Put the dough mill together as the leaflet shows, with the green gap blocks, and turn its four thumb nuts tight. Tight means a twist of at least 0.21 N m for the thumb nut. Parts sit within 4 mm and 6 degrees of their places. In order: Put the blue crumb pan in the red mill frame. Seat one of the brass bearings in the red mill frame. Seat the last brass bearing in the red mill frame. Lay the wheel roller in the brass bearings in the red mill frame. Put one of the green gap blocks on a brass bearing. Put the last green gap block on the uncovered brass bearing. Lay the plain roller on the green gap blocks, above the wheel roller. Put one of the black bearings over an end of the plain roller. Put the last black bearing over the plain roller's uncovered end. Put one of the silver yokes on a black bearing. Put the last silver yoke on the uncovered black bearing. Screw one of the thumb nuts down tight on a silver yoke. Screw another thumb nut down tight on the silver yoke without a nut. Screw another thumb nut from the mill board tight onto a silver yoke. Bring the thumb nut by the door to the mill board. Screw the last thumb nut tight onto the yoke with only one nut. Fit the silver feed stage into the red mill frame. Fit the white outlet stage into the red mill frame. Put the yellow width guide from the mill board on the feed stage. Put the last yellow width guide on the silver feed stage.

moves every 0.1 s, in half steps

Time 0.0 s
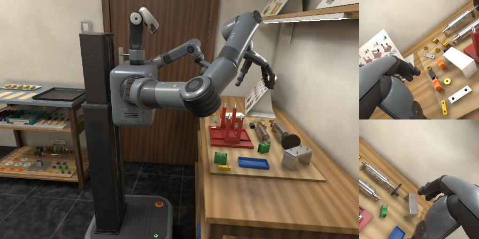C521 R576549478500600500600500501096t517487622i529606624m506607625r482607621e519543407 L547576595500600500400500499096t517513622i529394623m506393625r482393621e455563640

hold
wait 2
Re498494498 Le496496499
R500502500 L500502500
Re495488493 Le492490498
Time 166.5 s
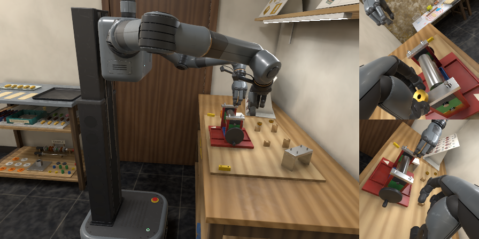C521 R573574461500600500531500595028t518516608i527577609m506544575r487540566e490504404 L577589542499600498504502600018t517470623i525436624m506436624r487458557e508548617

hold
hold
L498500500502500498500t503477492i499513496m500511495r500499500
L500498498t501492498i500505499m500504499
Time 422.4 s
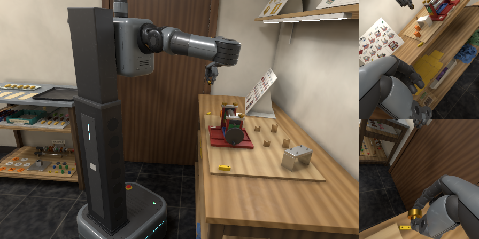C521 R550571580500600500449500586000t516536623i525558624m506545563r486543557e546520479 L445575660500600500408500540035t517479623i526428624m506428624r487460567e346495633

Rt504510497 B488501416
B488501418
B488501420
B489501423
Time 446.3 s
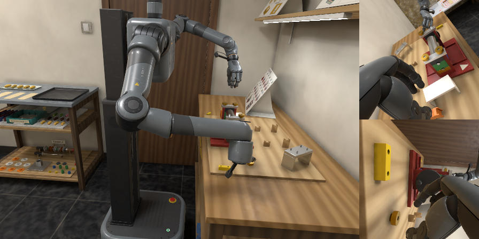C521 R574615456571557541461483590024t517518623i526574625m506544575r487540566e470559411 L578575583499600500481500598035t517479623i526428624m506428624r487460567e503495647

R498494500
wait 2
Ri500501500
Rt500496501i501506501m500500505
Rt500486502i501514502m500505523
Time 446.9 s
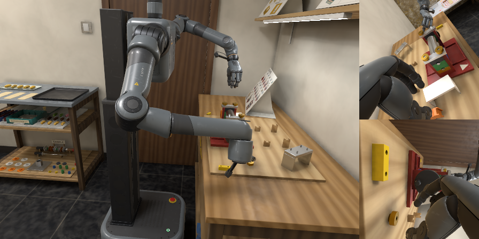C521 R574615456571557541461483590026t517517624i526576625m506543576r487540566e470558411 L578575583499600500481500598035t517479623i526428624m506428624r487460567e503495647

Rt500477500i502524500m500527542
Rt500476498i502522498m500550542
Rt500482497i502515497m500558525
Ri501509498m500533508
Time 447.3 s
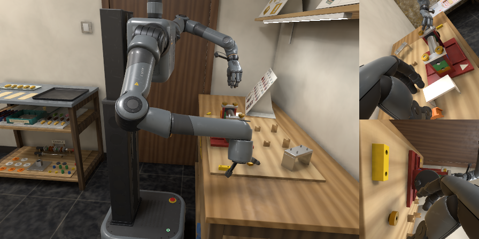C521 R574615456571557541461483590087t517491623i529602625m506588625r487540566e470558411 L578575583499600500481500598035t517479623i526428624m506428624r487460567e503495647

Rm500519500
hold
Rt500502501i500497501m500497500
R502500500496498507500t500508502i499493501m500489500
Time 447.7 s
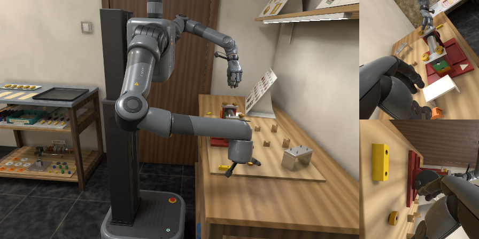C521 R574615456571557541461483590096t517488622i529604624m506605625r487540566e470558411 L578575583499600500481500598035t517479623i526428624m506428624r487460567e503495647

R506500501490496516500t500511502i499489501m500489500
R509500504482492527500t500513501i499490500m500489500
R513502507474490537500m500489500
R516502510468490544500i499494499m500488500
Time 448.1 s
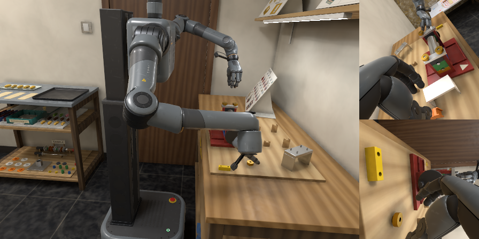C521 R575616457556574537459487590071t517502625i528591625m506590625r487540566e479553407 L578575582500600500481500598035t517479623i526428624m506428624r487460567e503495647

R516502510465490548500t500504498i499492499m500489499
R517502508465492550500t500509499i499491499m500495499
R517502508465492548500t500511500i500496500m500496500
R516504510468494544500t500505500i500495500
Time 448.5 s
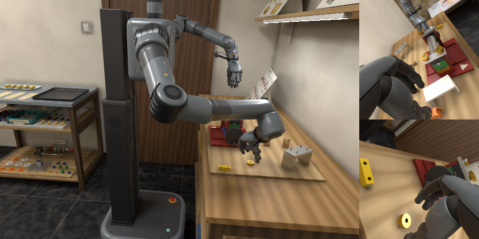C521 R578617458524596518456494590054t517511623i527582625m506580624r487540566e498549408 L578575583499600500481500598035t517479623i526428624m506428624r487460567e503495647

R514504509471496539500t500504500
R511504508477496530500i500498500m500499500
R505502505484498519500t500507500i500497500m500496500r500500498
R502500502492500509500t500501500i500499500m500499500r500500501
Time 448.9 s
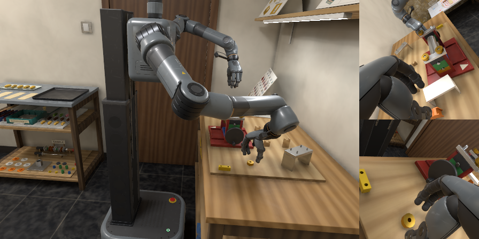C521 R579618459501600501455500589047t517515623i526579625m506578625r487540566e512548414 L578575583499600500481500598035t517479623i526428624m506428624r487460567e503495647

Rm500501500r500500501
Ri500501500
hold
R500504500t500503500i500497500m500496500
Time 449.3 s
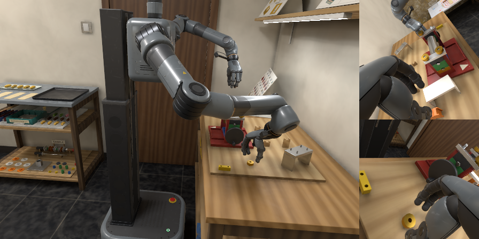C521 R579618459500600500455500589047t517515623i526578625m506578625r487540567e513548415 L578575583499600500481500598035t517479623i526428624m506428624r487460567e503495647

R500514500t500505500i500495500m500495500
R498524500t500505500m500495500
R498528500t500504500i500495500m500495500
R498528500t500504500i500495500m500495500
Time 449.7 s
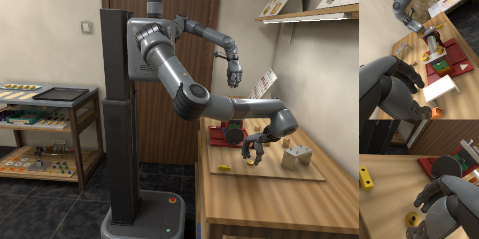C521 R579622459500600500455500589037t517520624i526573625m506573625r487540567e513550416 L578575583499600500481500598035t517479623i526428624m506428624r487460567e503495647

R500520500t500504500i500495500m500495500
R500512500t500504500i500495500m500495500
Rt500504500i500495500m500495500
Rt500504500i500495500m500495500
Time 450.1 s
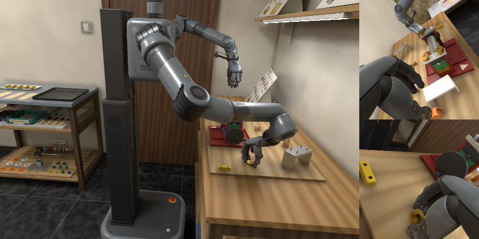C521 R579626459500600500455500589026t517524624i525567625m506566625r487540567e513551417 L578575583499600500481500598035t517479623i526428624m506428624r487460567e503495647

Rt500504500i500495500m500495500
Rt500499500i500499500m500497500
Rt501512497i500494498m500495497r500500499
Rt502525492i499489496m500490495r500500497
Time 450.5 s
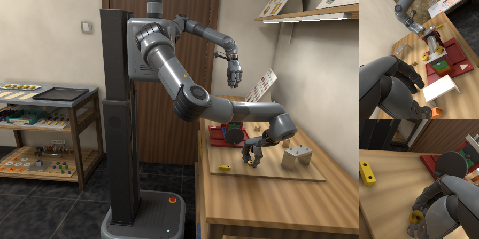C521 R579625459500600500455500589021t517526623i525564624m506563624r487540566e513551417 L578575583499600500481500598035t517479623i526428624m506428624r487460567e503495647

Rt504533487i499485494m500486493
Rt504531488i499485495r500500497
R500494500i499484495m500485494r500500497
R500486500r500500497
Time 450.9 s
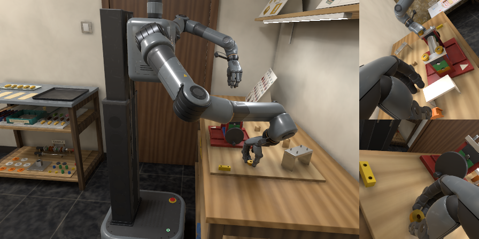C521 R579625459500600500455500589019t516528623i525564625m506563624r487540562e513551417 L578575583499600500481500598035t517479623i526428624m506428624r487460567e503495647

R500474500r500500497
R500458500
R500430500m500485493r500501497
R498406502500498502500e497460473
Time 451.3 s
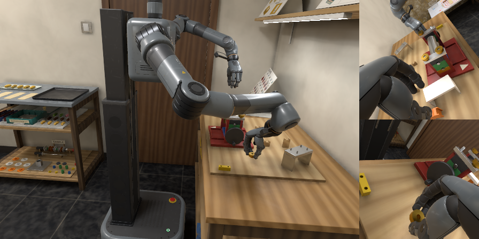C521 R579613459501600500455500589019t516528623i525564625m506563625r487541559e512548414 L578575583499600500481500598035t517479623i526428624m506428624r487460567e503495647

R493390513500496500500
R488388530500492500500i499483494r500501498
R478400557502486502500
R467420581502482502500
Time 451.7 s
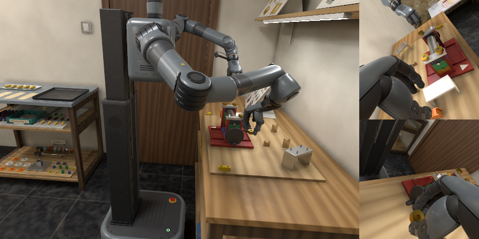C521 R575591467500600500448500586019t516528623i525564625m506563625r487542557e513540410 L578575582499600500481500598035t517479623i526428624m506428624r487460567e503495647

R459444598500478502500
R455460607500474500500
R457468607500474500500
R459472600500476502500
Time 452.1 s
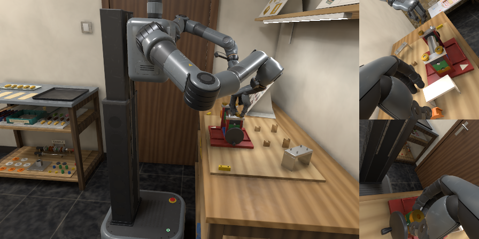C521 R566582490501600499433501575019t516528623i525564625m506563625r487542556e519541415 L578575583499600500481500598035t517479623i526428624m506428624r487460567e503495647

R467480581502480502500
R476492558502486500500
R485512532
R493524513500498500500e503504507
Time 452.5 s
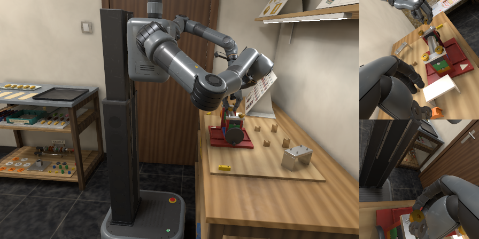C521 R562582501500600500427500569019t516528623i525564625m506563625r487542556e525544421 L578575583499600500481500598035t517479623i526428624m506428624r487460567e503495647

R499518504502498500500
R500506500
hold
hold
R498500500
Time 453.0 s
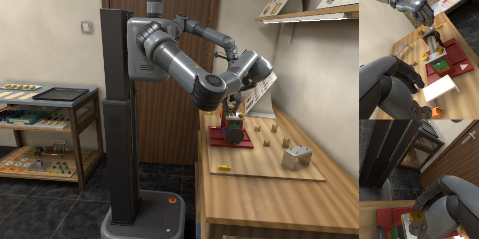C521 R562584501500600500427500568019t516528623i525564625m506563625r487542556e525544421 L578575583499600500481500598035t517479623i526428624m506428624r487460567e503495647

R496502499502500500500
R496506499
R498508500
R500510500
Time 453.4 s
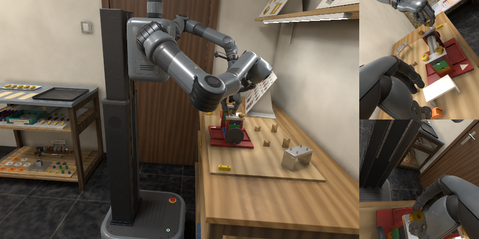C521 R561585501500600501427499568019t516528623i525564625m506563625r487542556e524544421 L578575583499600500481500598035t517479623i526428624m506428624r487460567e503495647

R502512500
R500514500t506529489r500501500
R500516500500504500500
R500510500502524500500
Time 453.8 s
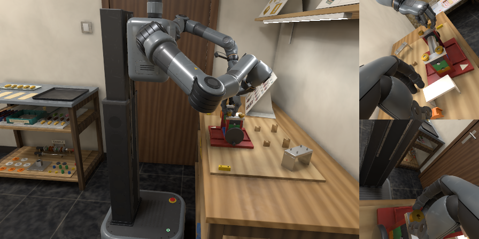C521 R561588501500600501428499569018t517528623i525564625m506562624r486543556e524545421 L578575583499600500481500598035t517479623i526428624m506428624r487460567e503495647

R500504500500546500500
R500504500500566500500
R500504500502574500500
R500502500502550500500
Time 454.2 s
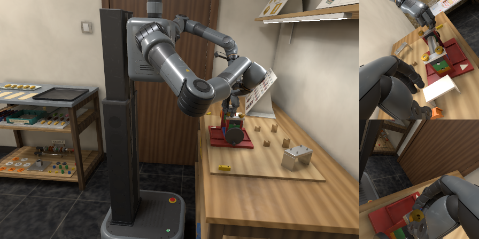C521 R561588501500600502463499593018t518528623i525564625m506562624r486543556e514547415 L578575582499600500481500598035t517479623i526428624m506428624r487460567e503495647

hold
hold
hold
R500500500498502500500t502523493i499487496m500489496
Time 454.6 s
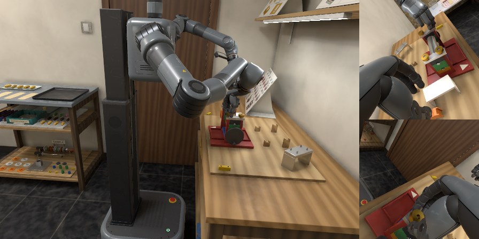C521 R561588501500600502470498595018t518528623i525564625m506562624r486543556e512547413 L578575583499600500481500598035t517479623i526428624m506428624r487460567e503495647

R500498502496502501500t501508498i500496499m500496499
R492498511t500499500i500501500m500501500
R482498517
R470498516t501500499i500503500m500502499
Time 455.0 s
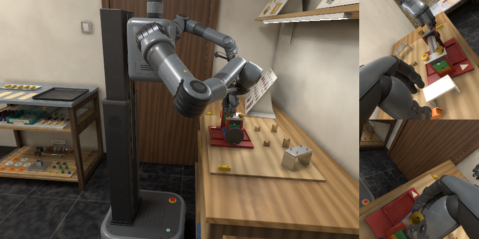C521 R560588502500600500471500596025t517521624i525564625m506562624r486543556e513547414 L578575582499600500481500598035t517479623i526428624m506428624r487460567e503495647

R466500505t501503499i500504500m500503500
R483500476t502504499i500504500m500504500
R508498451i500503500
R524500462t500501500i500502500m500504500r500499504
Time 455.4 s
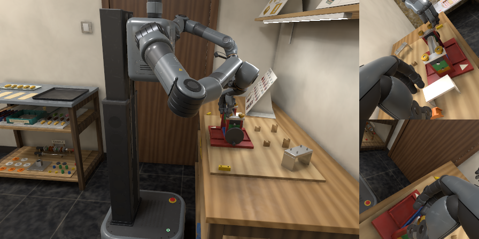C521 R557588498500600500471500596029t518523623i525568625m506569625r486543556e509545410 L578575583500600500481500598035t517479623i526428624m506428624r487460567e503495647

R533502490r500499505
R540502504r500499504
R540502504m500490498r500499502
R538502504m500489498
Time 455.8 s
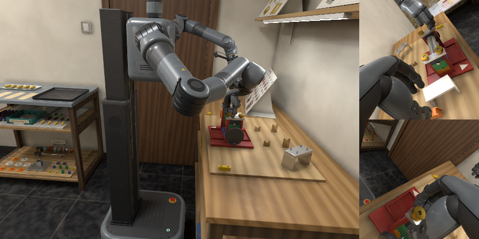C521 R563588499499600500470499595034t518524623i526575625m506573625r487541561e513546413 L578575583500600500481500598035t517479623i526428624m506428624r487460567e503495647

R535502507m500492498
R517500528i499490499m500499500
R494500548i499490498m500502500
R477500534t499500500i500495499m500503501r500500501
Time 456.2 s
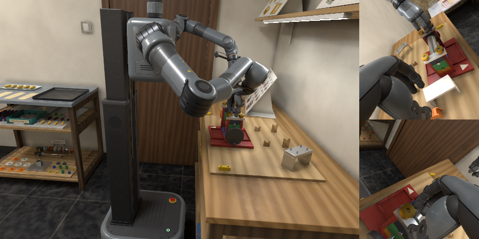C521 R566588504499600500471500596027t518524623i525568624m506567624r487541562e517547417 L578575582499600500481500598035t517479623i526428624m506428624r487460567e503495647

R471500504i500501500m500502501r500500503
R468500487
R464500488m500501500
R458502493t506505500
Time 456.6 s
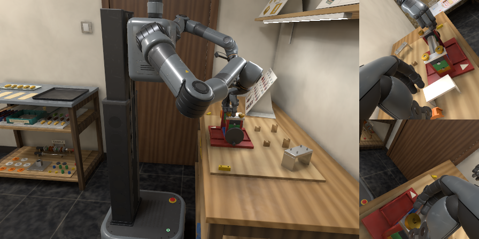C521 R561588503500600500471500596034t513518623i526569624m506569625r487541564e514547415 L578575582499600500481500598035t517479623i526428624m506428624r487460567e504495647

R462500496t506508500
R485498474t505510500
R512500451t502505500
R526502463t499500500r500499501
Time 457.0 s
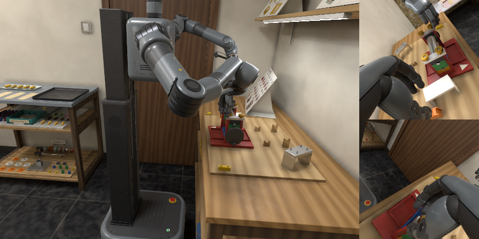C521 R557588498500600500471500596027t519526624i526569624m506571625r487541564e508545410 L578575583500600500481500598035t517479623i526428624m506428624r487460567e503495647

R531502490t498498500r500499502
R536502503m500493499
R540502506m500489498
R540500504i500499500m500489498
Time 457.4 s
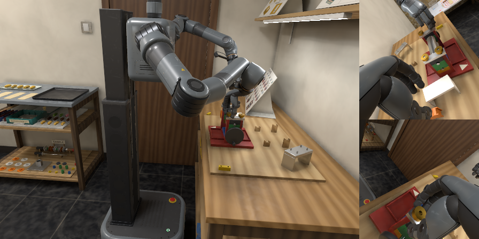C521 R562588499499600500470499595033t517525624i526575625m506573625r487540566e512546413 L578575583500600500481500598035t517479623i526428624m506428624r487460567e503495647

R537500508i499494500m500491498
R517502528i499490499m500499500
R492502547i499490498m500502500
R475500534i500496499m500504501
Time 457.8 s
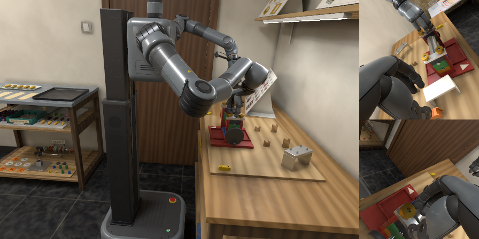C521 R566588504499600500471500596026t517524624i525568624m506567624r487540566e517548417 L578575582499600500481500598035t517479623i526428624m506428624r487460567e503495647

R470498506i500501500
R468500489
R464500488
R461500492t506505500i500501500
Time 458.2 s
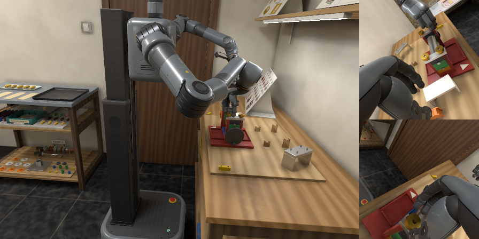C521 R561588503500600500471500596035t512518624i525569624m506569625r487540566e514547415 L578575582499600500481500598035t517479623i526428624m506428624r487460567e504495647

R462500494t507508500
R485500474t505510499
R510500451t502505499
R526502463t499500500
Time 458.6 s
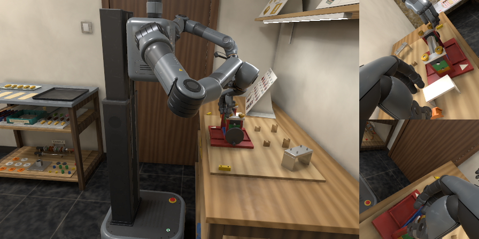C521 R557588498500600500471500596027t519526623i526569624m506571625r487540566e508545410 L578575583500600500481500598035t517479623i526428624m506428624r487460567e503495647

R531502490t498498500
R536502503m500493498
R540502506m500489497
R540502506m500488497
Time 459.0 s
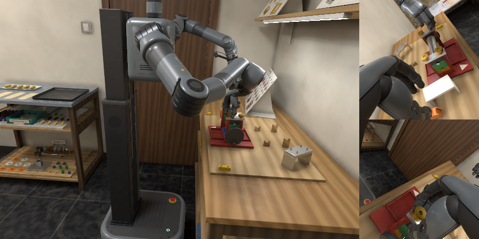C521 R562588498499600500470499595033t517525623i526575625m506574625r487540566e512546413 L578575583500600500481500598035t517479623i526428624m506428624r487460567e503495647

R537502508m500491497
R517500528i499491499m500498500
R494500548i499490499m500503501
R477500534i500495499
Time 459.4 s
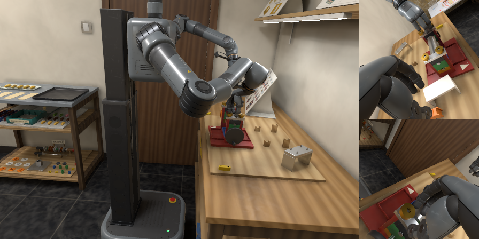C521 R566589504499600500471500596027t517524623i525569624m506567624r487540566e517548417 L578575582499600500481500598035t517479623i526428624m506428624r487460567e503495647

R471498504i500501500
R468500487
R464502488
R460502494t505505500
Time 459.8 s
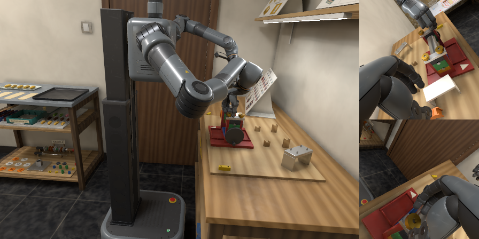C521 R561588503500600500471500596035t513518624i526569624m506569624r487540566e513547415 L578575582499600500481500598035t517479623i526428624m506428624r487460567e504495647

R462500496t506508500
R483498474t505509499
R510500451t502506499
R526502463t499500500
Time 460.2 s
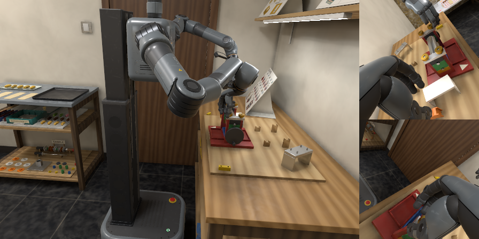C521 R557588498500600500471500596028t519526623i526569624m506570625r487540566e508546410 L578575583500600500481500598035t517479623i526428624m506428624r487460567e503495647

R533502490m500499500
R538502504t498498500m500493499
R540502506m500489498
R540502504m500489497
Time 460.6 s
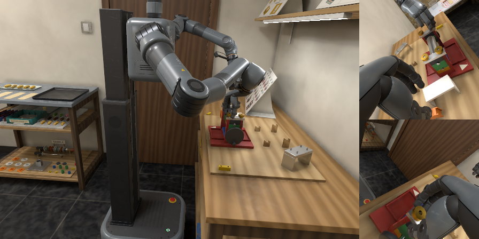C521 R563588499499600500470499596033t517525623i526575625m506573626r487540566e512546413 L578575583500600500481500598035t517479623i526428624m506428624r487460567e503495647

R535500507i499494499m500492497
R517500528i499490499m500499500
R492502547i499489499m500503501
R477500534i500495499e507502506
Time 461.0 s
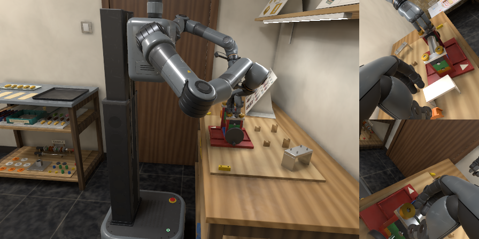C521 R566589504499600500471500596027t517524623i525568624m506567624r487540566e517548417 L578575582499600500481500598035t517479623i526428624m506428624r487460567e503495647

R470498506i500501500
R468500489
R464500486
R461500492t506505500
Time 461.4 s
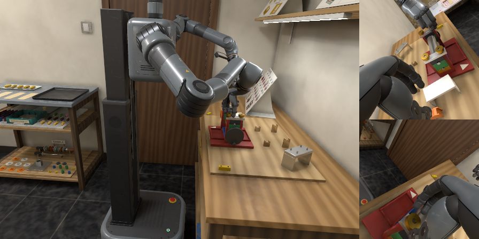C521 R561589503500600500471500596034t512518623i526569624m506569624r487540566e514547414 L578575582499600500481500598035t517479623i526428624m506428624r487460567e503495647

R462500498t507508500i500501500
R480500490t506509499
R501500476t503507499
R507500477t499501500
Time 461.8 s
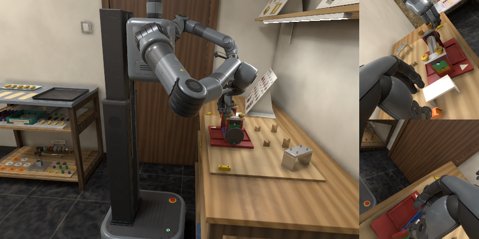C521 R556588501500600500471500596027t520526623i526570624m506569624r487540566e510546411 L578575583500600500481500598035t517479623i526428624m506428624r487460567e503495647

Rt497498500
hold
Rt499498500
hold
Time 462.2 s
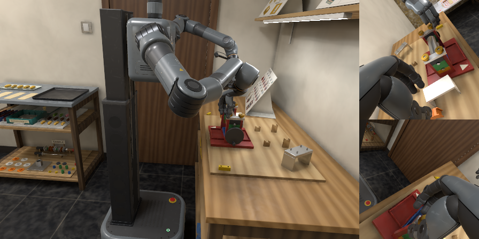C521 R556588499500600500471500596029t517524623i526570624m506569624r487540566e509545411 L578575583499600500481500598035t517479623i526428624m506428624r487460567e503495647

hold
R505502485
R510502473
R520500484
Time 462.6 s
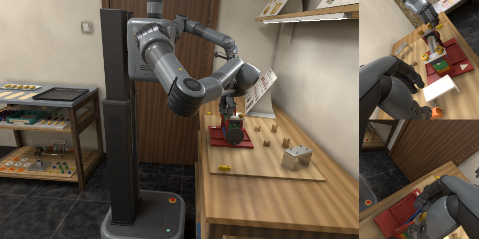C521 R557589497500600500471500596031t517524623i526570624m506574625r487540566e508545410 L578575583499600500481500598035t517479623i526428624m506428624r487460567e503495647

R529500498
R536502505m500491498
R540502504m500489498
R540502504m500488497
